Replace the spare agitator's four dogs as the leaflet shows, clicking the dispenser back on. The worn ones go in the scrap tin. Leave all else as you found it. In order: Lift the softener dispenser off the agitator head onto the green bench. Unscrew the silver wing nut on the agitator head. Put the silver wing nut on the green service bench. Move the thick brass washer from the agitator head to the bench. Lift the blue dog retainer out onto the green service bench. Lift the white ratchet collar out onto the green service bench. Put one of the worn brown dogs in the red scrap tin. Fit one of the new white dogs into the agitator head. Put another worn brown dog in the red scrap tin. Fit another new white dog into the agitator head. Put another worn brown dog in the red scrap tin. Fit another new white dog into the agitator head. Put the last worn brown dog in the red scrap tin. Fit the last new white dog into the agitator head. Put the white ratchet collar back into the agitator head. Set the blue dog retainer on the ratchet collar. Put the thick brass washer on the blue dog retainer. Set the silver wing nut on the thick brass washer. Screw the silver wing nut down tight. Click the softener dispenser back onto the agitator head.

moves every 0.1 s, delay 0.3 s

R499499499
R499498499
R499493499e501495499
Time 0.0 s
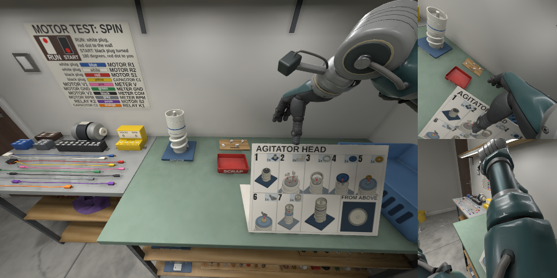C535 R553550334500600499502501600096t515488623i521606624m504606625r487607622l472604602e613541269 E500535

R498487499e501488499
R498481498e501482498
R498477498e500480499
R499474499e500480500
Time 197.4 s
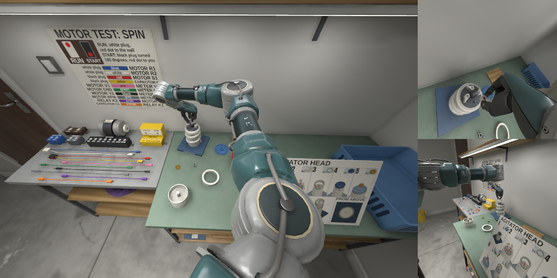C545 R475620403501600500589499546000t515536624i516558626m507545566r490541558l478541553e523556349 E445545

hold
hold
hold
hold
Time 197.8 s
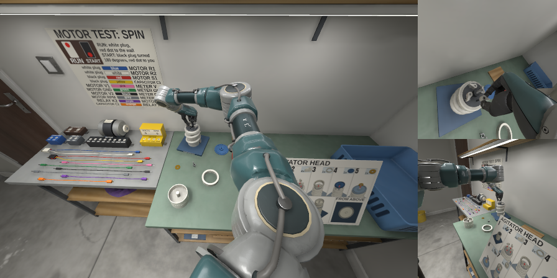C545 R475623403500600499588500547000t515536624i516558626m507545566r490541558l478541553e522557349 E445545

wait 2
R501505499
R502510499
R502511499
R501509498
R500507498
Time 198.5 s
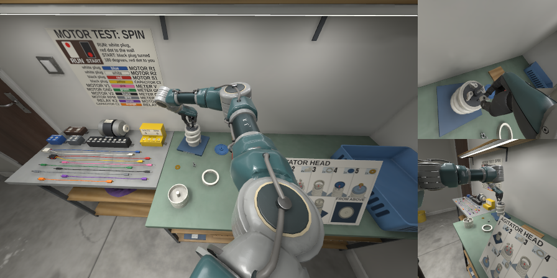C545 R475625403500600499588500547000t515536624i516558626m507545566r490541558l478541553e522558349 E445545

R500506498
R500506498
R500506498i501492497r500501500
hold
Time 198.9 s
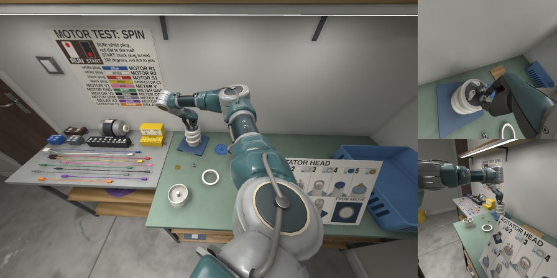C545 R475629403500600499589500547000t515536624i516558626m507545566r490541558l478541553e522560349 E445545

hold
hold
hold
hold
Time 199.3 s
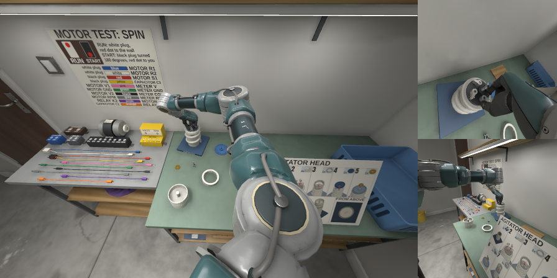C545 R475631403500600499589500547000t515536625i516558626m507545566r490542558l478541553e522560349 E445545

hold
Rt501503499i501496499
R500498498t499500500i500499500
Rt500499500i500501500
Rt500499500i500502500
Rt500498500i500502500
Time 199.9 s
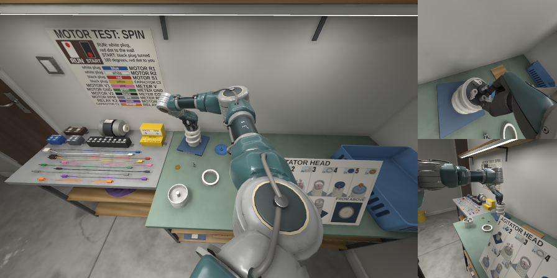C545 R475631403500600499588500547002t516535625i516559626m507545566r490542558l478541553e521560349 E445545

Rt500497500i499503500
R501499499t500495500i499505500m500499503r500500502l500500502
Ri499503500m500498504r500499505l500500503
Ri500503500m500500503l500499503
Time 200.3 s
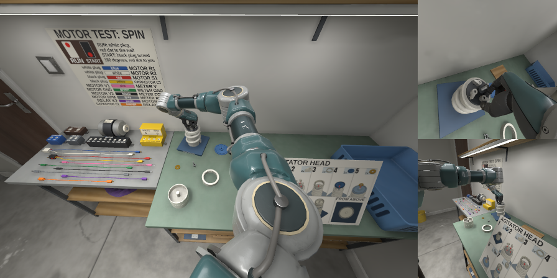C545 R475630403500600499588500547004t515534625i516561626m507545566r490542558l478541553e521560349 E445545

Rm499500502r500499505l500500503
Ri500503500m499500502r500500502
Ri499504500m500500502r500500502l500500502
Rm500500502l501499502
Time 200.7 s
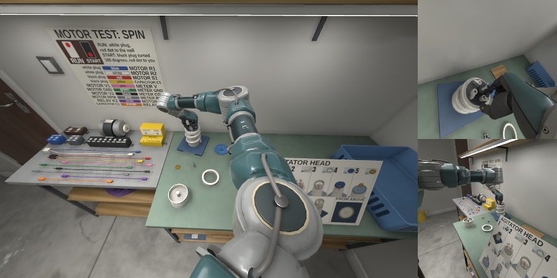C545 R475630403500600499588500547009t515529625i515562625m507544569r490541563l478540556e522560349 E445545

Ri499505501m500500502r500500501
Ri499506501m500500502
R501493498t500494500i499512501m500500502
R501483499t500488500i499520500l500500501
R502474497t500484500i500526499
R504469492500499500500t500482500i500526499e509487501
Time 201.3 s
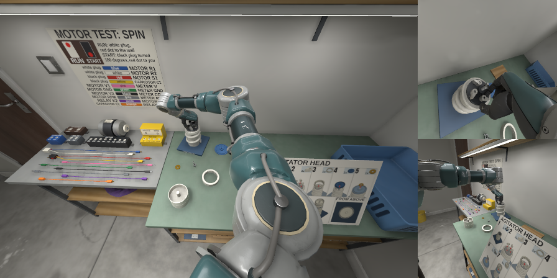C545 R475630403500600499588500547009t515529625i515562625m506543573r490541566l479539559e522560349 E445545

R509471480500497500500t500482500i501515500
R515477465500495500500t500482500i500510501
R521486455500493500500t500482499i500510500
R523493451500492500500t500487498i500508499
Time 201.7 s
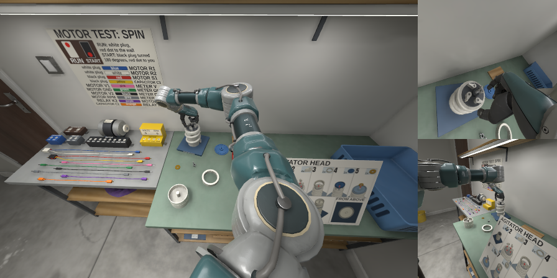C545 R476620401500600500588500548042t515511625i515592624m506544574r490541566l479539560e527555349 E445545

R522506452500492500500i500505499
R520522456500492500500
R518534459499493499500t500499500
R517538462499494499500
